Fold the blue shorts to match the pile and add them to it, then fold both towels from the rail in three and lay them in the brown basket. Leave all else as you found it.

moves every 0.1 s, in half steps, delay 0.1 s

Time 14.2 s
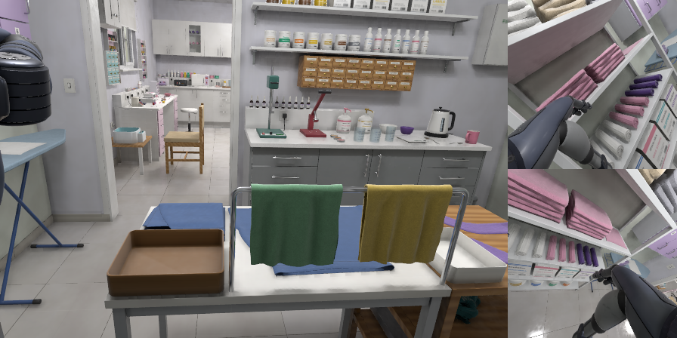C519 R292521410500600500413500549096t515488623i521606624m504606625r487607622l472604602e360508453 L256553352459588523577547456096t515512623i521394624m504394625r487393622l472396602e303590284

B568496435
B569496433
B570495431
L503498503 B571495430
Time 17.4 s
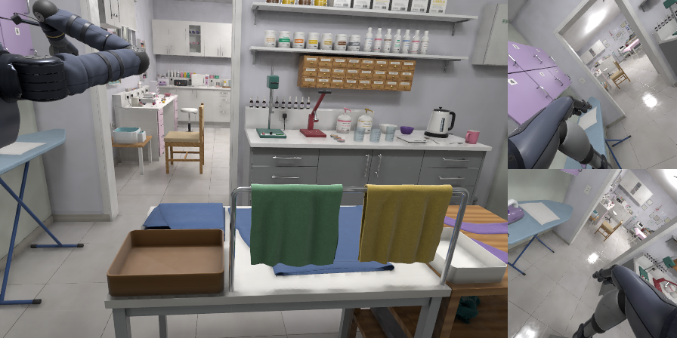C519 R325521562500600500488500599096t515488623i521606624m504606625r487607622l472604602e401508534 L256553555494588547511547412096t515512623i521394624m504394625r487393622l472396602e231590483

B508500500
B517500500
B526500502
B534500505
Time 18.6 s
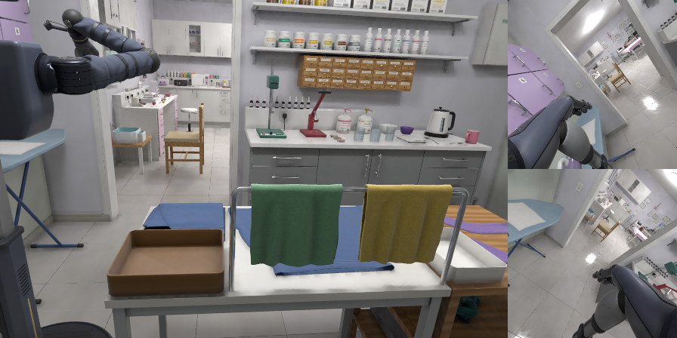C519 R323521613500600500490500600096t515488623i521606624m504606625r487607622l472604602e398508579 L254553608495588547508547412096t515512623i521394624m504394625r487393622l472396602e227590533

B568501494
B567501494
B565501493
B562501493
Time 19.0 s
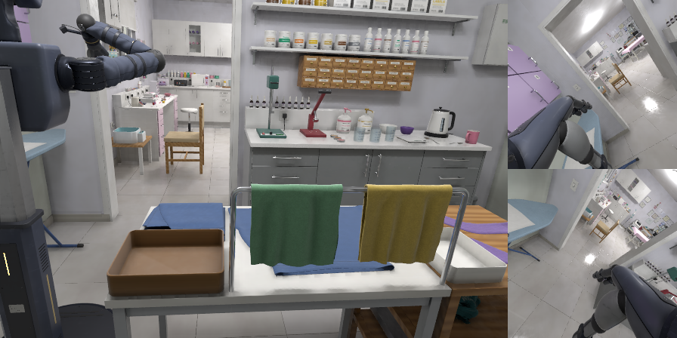C519 R321522643500600500491500600096t515488623i521606624m504606625r487607622l472604602e397508608 L253553639496588547507547412096t515512623i521394624m504394625r487393622l472396602e224590563

B558501493
B553501493
B546500494
B539500495
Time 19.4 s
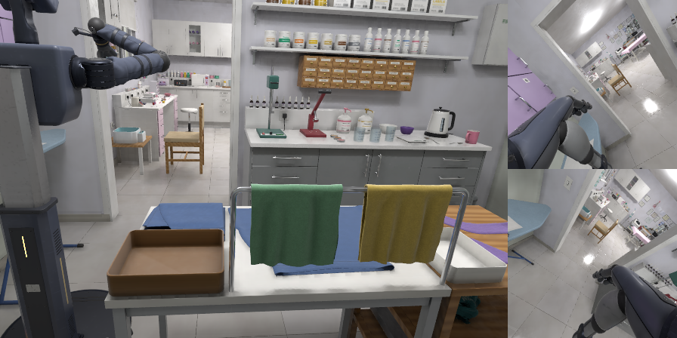C519 R321522668500600500493500600096t515488623i521606624m504606625r487607622l472604602e396508633 L252553665497588547506547412096t515512623i521394624m504394625r487393622l472396602e223590590

B532501497
B525501498
B516501497
B508501497
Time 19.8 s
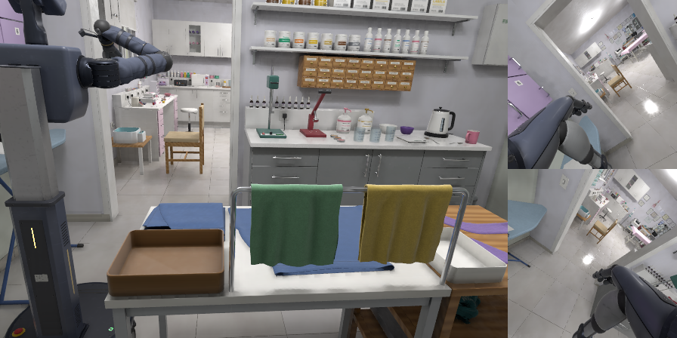C519 R321522680500600500494500600096t515488623i521606624m504606625r487607622l472604602e395508646 L252553678497588547505547412096t515512623i521394624m504394625r487393622l472396602e222590606

B503501498
B504501494
B509500488
B514500481
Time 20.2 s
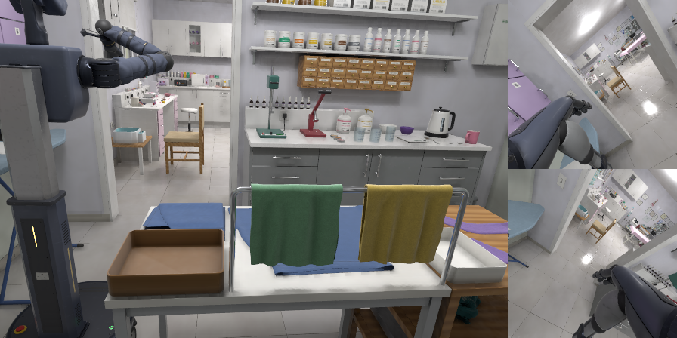C519 R323521681500600500495500600096t515488623i521606624m504606625r487607622l472604602e397508648 L254552680498588547504547412096t515512623i521394624m504394625r487393622l472396602e223590609

B518500474
B522500467
R504500501 L504500501 B526499459
B530499453
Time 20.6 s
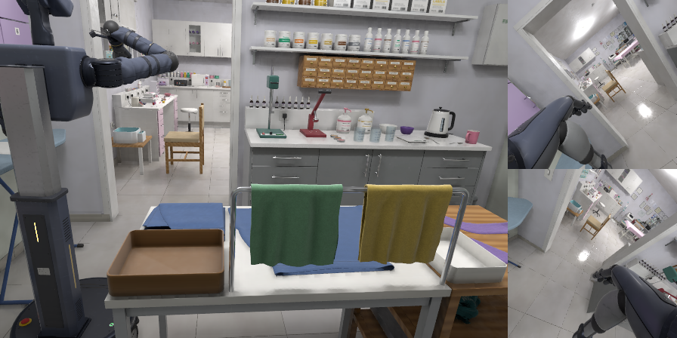C519 R332522689500600500503500600096t515488623i521606624m504606625r487607622l472604602e402508649 L264553693502588547497547412096t515512623i521394624m504394625r487393622l472396602e226590622

B534499448
B538498443
R503502505 L503502505 B541498437
B544497434
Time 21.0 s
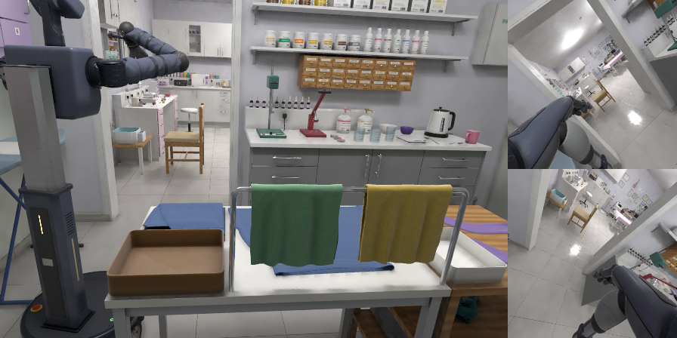C519 R353521697500600500519500598096t515488623i521606624m504606625r487607622l472604602e415508648 L286553712509588546484547413096t515512623i521394624m504394625r487393622l472396602e237590647

B547497429
B550496426
B552496423
B554495421
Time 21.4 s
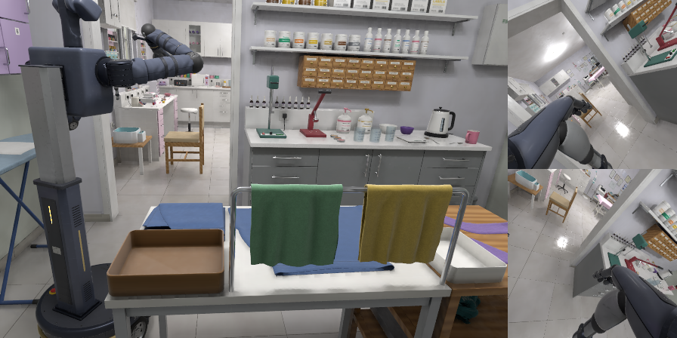C519 R383521704500600500539500592096t515488623i521606624m504606625r487607622l472604602e433508643 L321553733518588543466547419096t515512623i521394624m504394625r487393622l472396602e259590679

B555495420
B557495419
B558495419
B559495417
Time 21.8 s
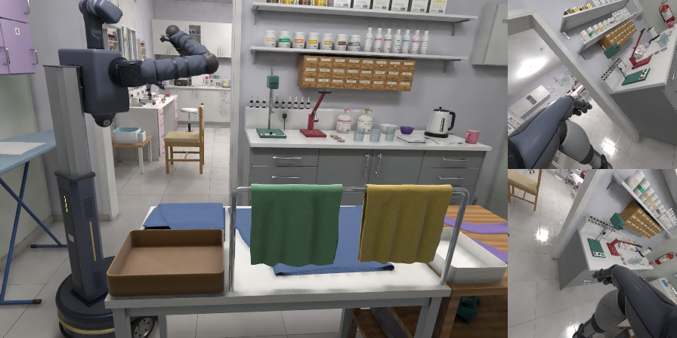C519 R418521705500600500561500580096t515488623i521606624m504606625r487607622l472604602e451508633 L365553748529588537447547430096t515512623i521394624m504394625r487393622l472396602e291590711

L502500499 B559495417
B559495417
R501500496 B558495418
B558495419
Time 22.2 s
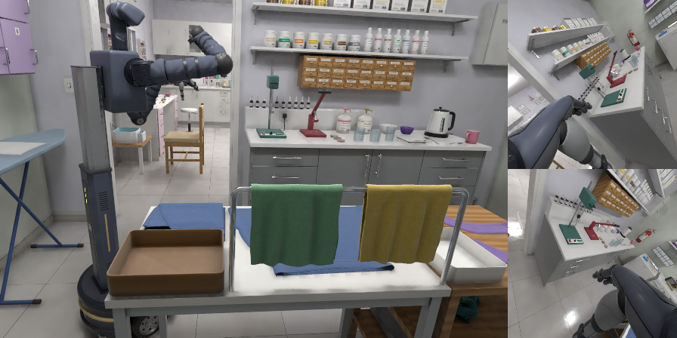C519 R455521696500600500579500561096t515488623i521606624m504606625r487607622l472604602e468508618 L415553752537588529430547446096t515512623i521394624m504394625r487393622l472396602e334590734

B557495420
B556495422
B554495425
B552495428
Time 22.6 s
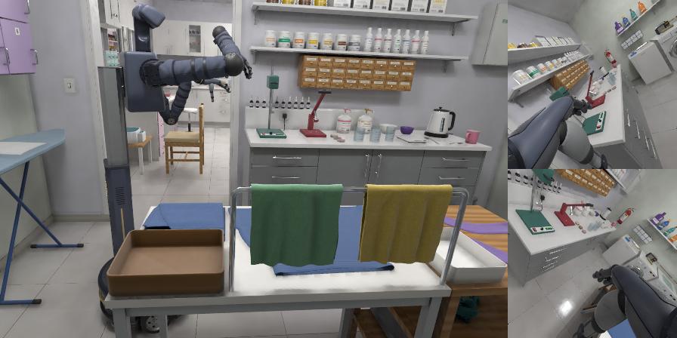C519 R487522679500600500592500540096t515488623i521606624m504606625r487607622l472604602e480508599 L462553743543588519419547465096t515512623i521394624m504394625r487393622l472396602e379590746

B550496431
B547496435
B544496438
B541496443
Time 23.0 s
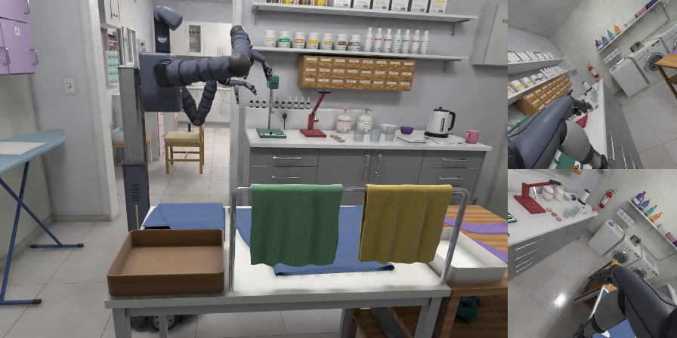C519 R510522657500600500598500519096t515488623i521606624m504606625r487607622l472604602e487508581 L500553725546588509413547483096t515512623i521394624m504394625r487393622l472396602e420590747

L496498499 B538497449
B535497455
B531498460
R497498503 B527498466
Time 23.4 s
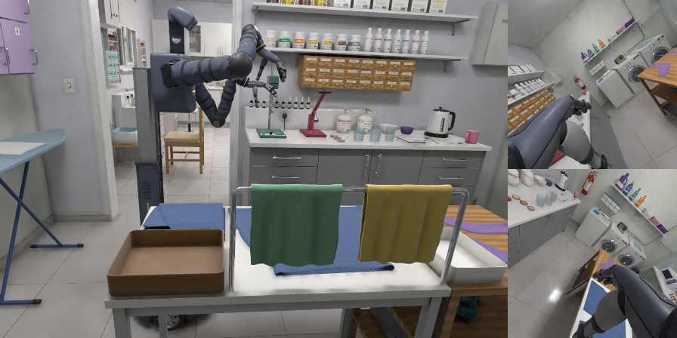C519 R523522640500600500600500504096t515488623i521606624m504606625r487607622l472604602e489508566 L523553709547588502412547496096t515512623i521394624m504394625r487393622l472396602e452590741

B523498472
B519499479
B514499485
R497500503 L496498505 B510499488
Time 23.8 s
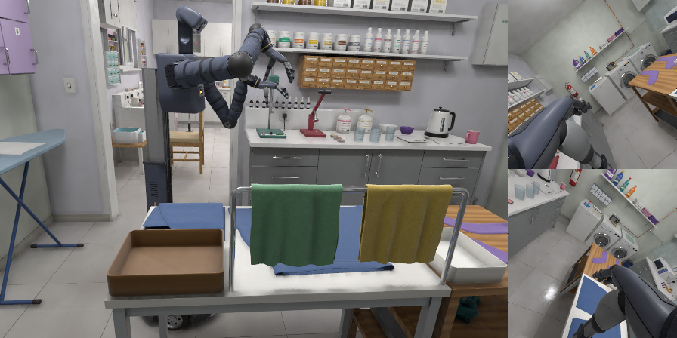C519 R532522626500600500600500493096t515488623i521606624m504606625r487607622l472604602e489508558 L539553695547588497412547506096t515512623i521394624m504394625r487393622l472396602e471590734

B506499492
hold
R498498501
hold
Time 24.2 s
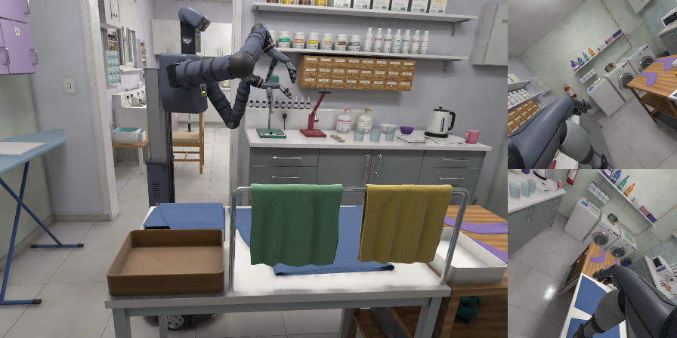C519 R533522625500600500600500492096t515488623i521606624m504606625r487607622l472604602e490508556 L541553693547588496412547507096t515512623i521394624m504394625r487393622l472396602e475590733

hold
hold
hold
hold
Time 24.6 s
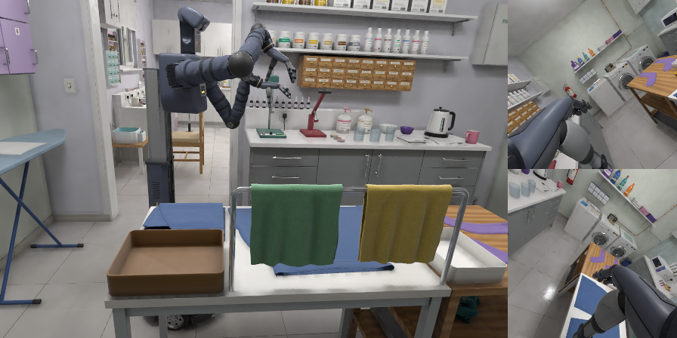C519 R533521625500600500600500492096t515488623i521606624m504606625r487607622l472604602e490508556 L541553693547588496412547508096t515512623i521394624m504394625r487393622l472396602e475590733

hold
hold
B501500498
B506500490
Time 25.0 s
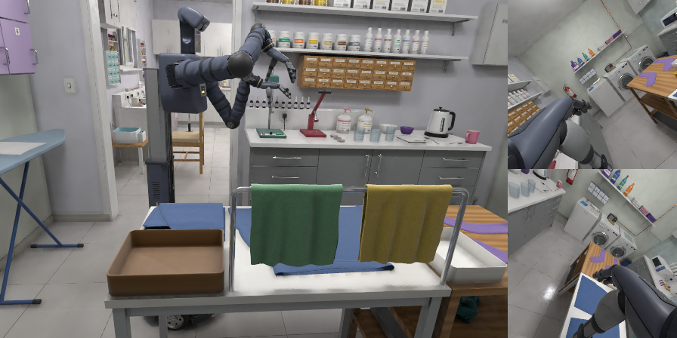C519 R533521624500600500600500491096t515488623i521606624m504606625r487607622l472604602e490508556 L541553693547588496412547508096t515512623i521394624m504394625r487393622l472396602e475590733

B513500477
B521499465
R507504492 L507502492 B528499455
B533499448
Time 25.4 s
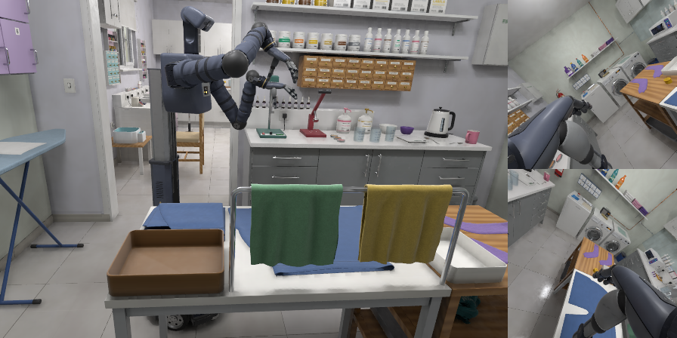C519 R534521612500600500598500481096t515488623i521606624m504606625r487607622l472604602e486508549 L550553679546588491413547517096t515512623i521394624m504394625r487393622l472396602e486590727

B537499440
B538498434
B538498433
B536499438
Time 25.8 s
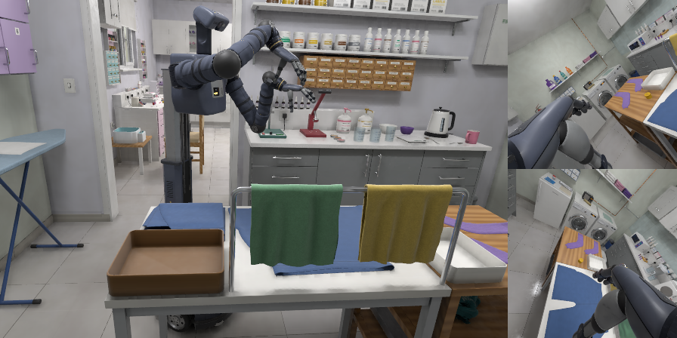C519 R539522584500600500592500462096t515488623i521606624m504606625r487607622l472604602e478508533 L567553647543588482418547534096t515512623i521394624m504394625r487393622l472396602e513590708

B532499445
B526499453
B519500465
L496498507 B511500480
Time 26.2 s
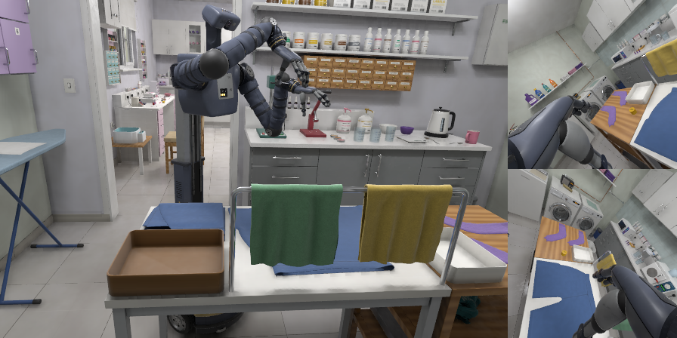C519 R538522561500600500585500447096t515488623i521606624m504606625r487607622l472604602e468508521 L576553618540588476425547547096t515512623i521394624m504394625r487393622l472396602e534590686

B505500491
R497496510 B508500497
R500498506 B519500498
L505502497 B533500500
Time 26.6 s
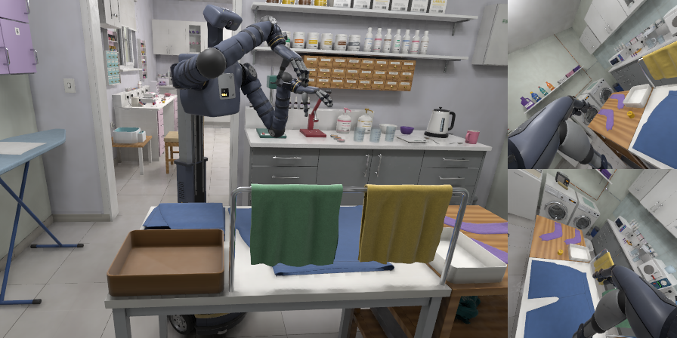C519 R538521559501600500584499445096t515488623i521606624m504606625r487607622l472604602e468508518 L577552614540588474426547548096t515512623i521394624m504394625r487393622l472396602e539590681

B544501502
B552501503
B558501501
B561501500
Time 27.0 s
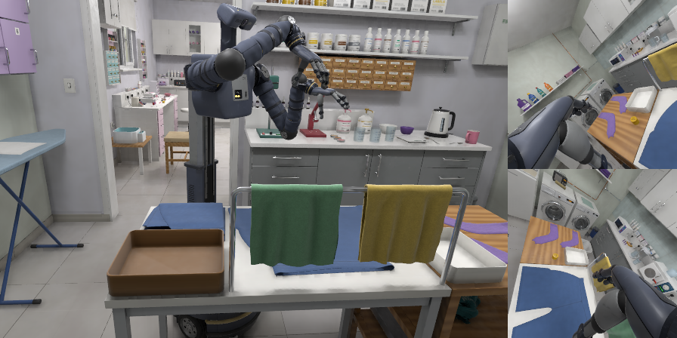C519 R553522548500600500584500445096t515488623i521606624m504606625r487607622l472604602e483508508 L593553604539588474426547548096t515512623i521394624m504394625r487393622l472396602e554590671

B561501500
B558501499
B553500498
B546500498
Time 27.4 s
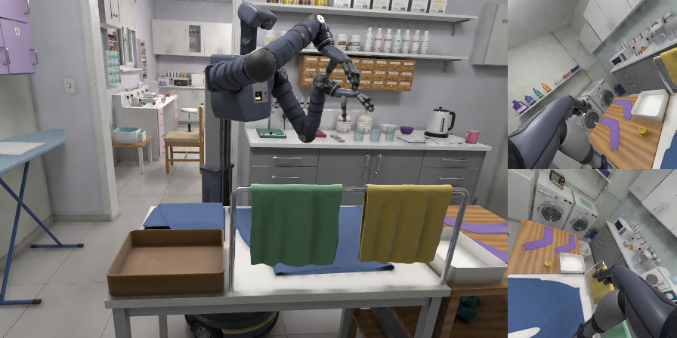C519 R578522532500600500584500445096t515488623i521606624m504606625r487607622l472604602e505508494 L618553589539588474426547548096t515512623i521394624m504394625r487393622l472396602e576590657

B536500500
B523500500
B510500499
hold
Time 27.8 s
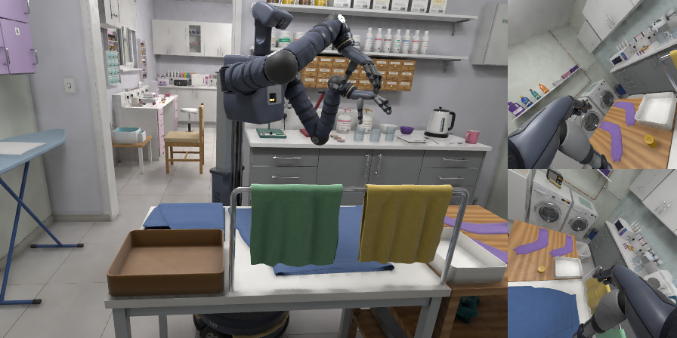C519 R591522524500600500584501445096t515488623i521606624m504606625r487607622l472604602e518508485 L630553580539589475426546548096t515512623i521394624m504394625r487393622l472396602e590590648

hold
hold
hold
hold
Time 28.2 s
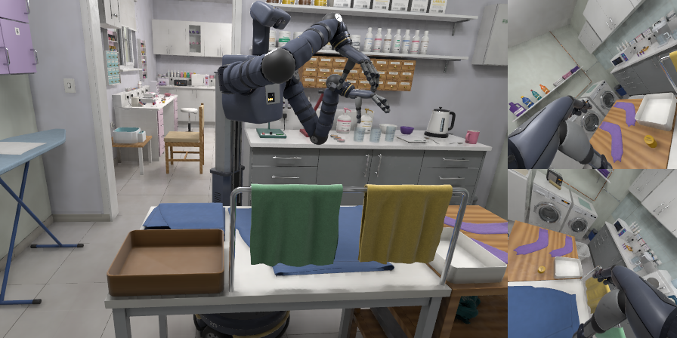C519 R589521525500600500584500445096t515488623i521606624m504606625r487607622l472604602e519508485 L628552581539588474426547548096t515512623i521394624m504394625r487393622l472396602e590590648

hold
hold
hold
hold
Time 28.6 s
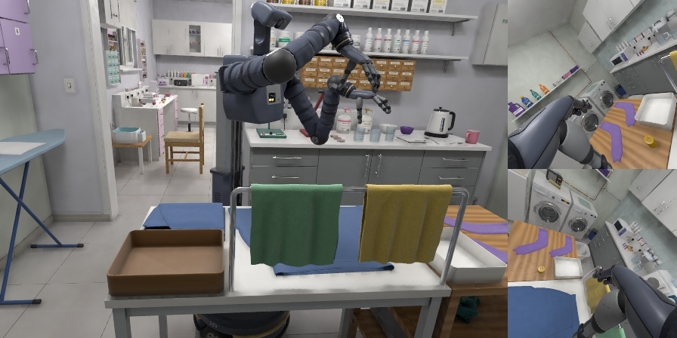C519 R589521525500600500584500445096t515488623i521606624m504606625r487607622l472604602e519508485 L629553581539588474426547548096t515512623i521394624m504394625r487393622l472396602e590590648

hold
R502502501
R500506506504500499500
R500512515510498501500e495504496
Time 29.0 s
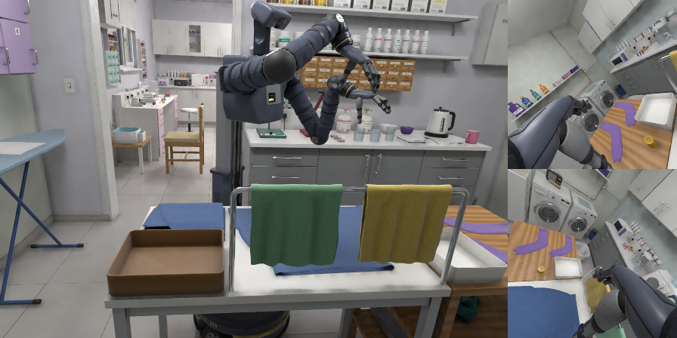C519 R589522525500600500584500445096t515488623i521606624m504606625r487607622l472604602e518508485 L629553581539588474426547549096t515512623i521394624m504394625r487393622l472396602e590590648

R500520523516498501500e493504496
R502526530525500501500e495510496
R502532538530500503500e492514493
R499536548538500505500e488514492
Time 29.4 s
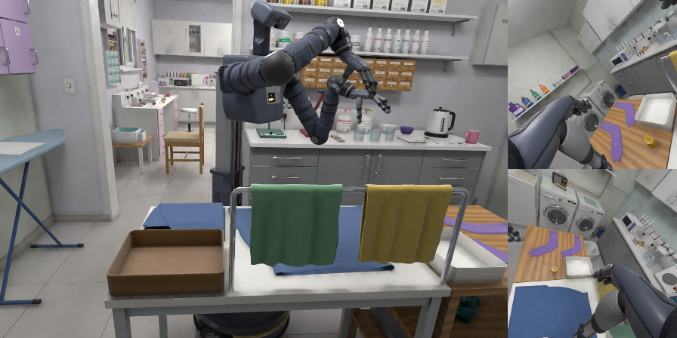C519 R590527531499599515584509447096t515488623i521606624m504606625r487607622l472604602e518509484 L629553581539588474426547548096t515512623i521394624m504394625r487393622l472396602e590590648

R494538557546502507500e486518492
R489534566552506509500e488522492
R485530573559510513500e484518491
R482524576566514517500e480522490
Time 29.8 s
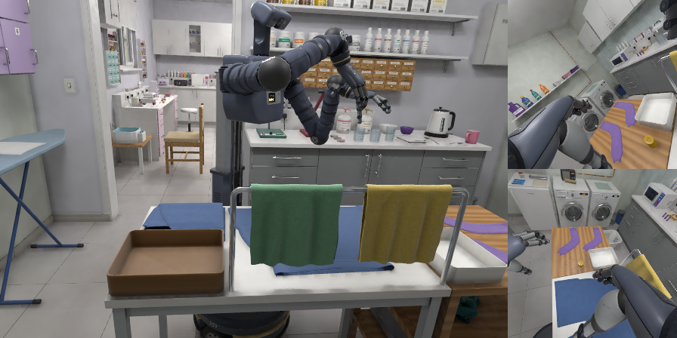C519 R588534546495587549581532451096t515488623i521606624m504606625r487607622l472604602e515513482 L629553581539588474426547548096t515512623i521394624m504394625r487393622l472396602e590590648

R482514578573518521500e478528489
R484500577580524527500e476528489
R490484572584530535500e478522491
R497468562588536540500e478522489
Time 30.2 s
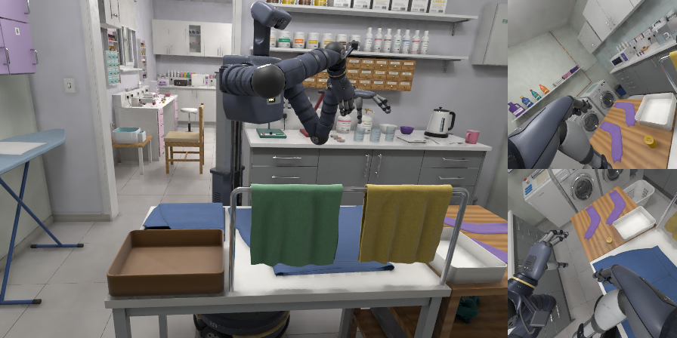C519 R585534564495546589565569469096t515488623i521606624m504606625r487607622l472604602e511518480 L629553581539588474426547548096t515512623i521394624m504394625r487393622l472396602e590590647

R508454546593542546500e479524494
R523440528595546553500e481526494
R540432505596548557500e485524496
R556430481599550560500e483518495
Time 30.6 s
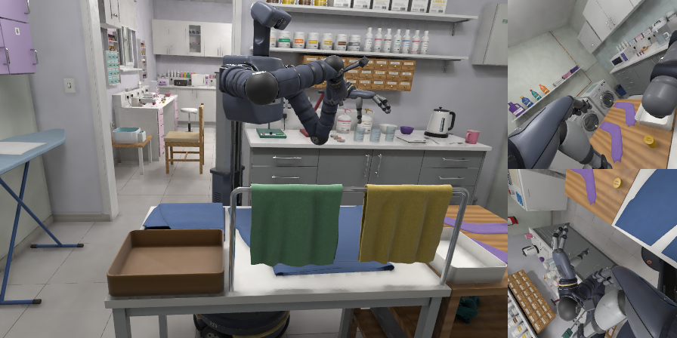C519 R589521574522480595531594513096t515488623i521606624m504606625r487607622l472604602e507523479 L629553581539588474426547548096t515512623i521394624m504394625r487393622l472396602e590590647

R566434459601550562500e485516496
R573442436602550565500e492516500
R576458416606548566500e496514501
R576474401606548564500e494512498
